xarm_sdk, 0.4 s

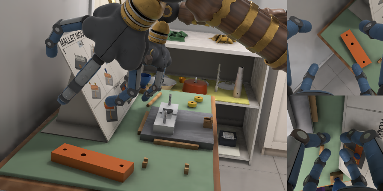R 738 -110 68, 20 6 -98, 86 -48 15, 35, tips 0 -27 179, 27 0 179, 0 27 179, -27 0 179. L 654 367 251, 66 -18 -73, 11 -94 33, 130, tips 0 75 179, 74 0 179, 0 -74 179, -74 0 179. Camera 249 994 470, 38 -87 -32, -90 -42 8
right.set_servo_cartesian([738.2, -110.4, 68.0, 171.4, -8.5, 62.0])
right.set_gripper_position(153)
right.move_thumb(0.0, -27.3, 179.1)
right.move_index(27.3, 0.0, 179.0)
right.move_middle(0.0, 27.4, 179.0)
right.move_ring(-27.3, 0.0, 179.0)
left.set_servo_cartesian([654.0, 367.2, 251.3, 156.0, -37.0, 21.5])
left.set_gripper_position(564)
left.move_thumb(0.0, 74.9, 179.1)
left.move_index(74.3, 0.0, 179.0)
left.move_middle(0.0, -74.3, 179.0)
left.move_ring(-74.3, 0.0, 179.0)

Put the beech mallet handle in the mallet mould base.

right.set_servo_cartesian([734.2, -143.1, 68.9, 175.1, -6.5, 57.7])
right.set_gripper_position(160)
right.move_thumb(0.0, -28.3, 179.1)
right.move_index(28.3, 0.0, 179.0)
right.move_middle(0.0, 28.4, 179.0)
right.move_ring(-28.3, 0.0, 179.0)
left.set_servo_cartesian([654.2, 367.3, 251.1, 156.0, -37.1, 21.5])
left.set_gripper_position(566)
left.move_thumb(0.0, 74.7, 179.1)
left.move_index(74.7, 0.0, 179.0)
left.move_middle(0.0, -74.7, 179.0)
left.move_ring(-74.8, 0.0, 179.0)
